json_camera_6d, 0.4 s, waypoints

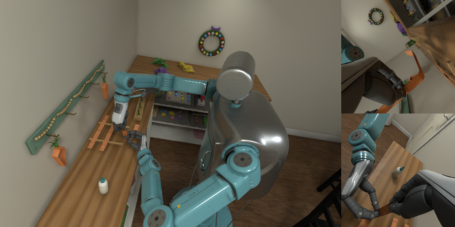R -219 63 865, -5 59 80, -32 75 -58, 0, tips 15 40 124, 21 52 126, 4 52 125. L -215 115 932, -90 -32 30, -44 64 -63, 0, tips 15 -42 123, 20 -52 124, 3 -51 125. Base. Camera 825, 14 -77 -62
{"right": {"position": [-0.219, 0.063, 0.865], "rotation": [0.946, 0.288, -0.148, -0.320, 0.752, -0.576], "gripper": 0.000, "thumb": [0.015, 0.040, 0.124], "index": [0.021, 0.052, 0.126], "middle": [0.004, 0.052, 0.125]}, "left": {"position": [-0.215, 0.115, 0.932], "rotation": [-0.014, 0.701, 0.713, -0.441, 0.636, -0.633], "gripper": 0.000, "thumb": [0.015, -0.042, 0.123], "index": [0.020, -0.052, 0.124], "middle": [0.003, -0.051, 0.125]}, "base": [0.000, 0.000, 0.000]}

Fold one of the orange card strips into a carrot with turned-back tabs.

{"right": {"position": [-0.216, 0.056, 0.872], "rotation": [0.946, 0.290, -0.146, -0.311, 0.679, -0.666], "gripper": 0.000, "thumb": [0.016, 0.047, 0.122], "index": [0.020, 0.046, 0.124], "middle": [0.004, 0.051, 0.124]}, "left": {"position": [-0.215, 0.115, 0.932], "rotation": [-0.014, 0.701, 0.713, -0.441, 0.636, -0.633], "gripper": 0.000, "thumb": [0.019, -0.075, 0.104], "index": [0.019, -0.028, 0.111], "middle": [0.005, -0.036, 0.115]}, "base": [0.000, 0.000, 0.000]}
